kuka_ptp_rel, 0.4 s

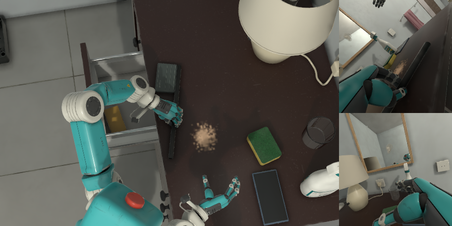R joints 109 15 -63 122 -148 81 -41, 354 105 1017, 33 90 -28, 94 -28 21, 63, tips 10 -8 81, 14 69 82, 3 70 83, -8 70 80, -19 69 68. L joints 28 125 -60 105 28 49 63, 287 330 797, 29 -31 -91, -77 49 -41, 8, tips 11 -20 82, 13 -39 83, 3 -36 83, -8 -33 80, -18 -43 72. Torso joints 162. Camera 158 -153 2364, 7 31 -95, 98 -18 2

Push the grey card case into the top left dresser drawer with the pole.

L: PTP_REL {A1 6.59, A2 5.26, A3 -12.03, A4 3.77, A5 3.90, A6 0.52, A7 -4.97}
L: GRIP(0.0)
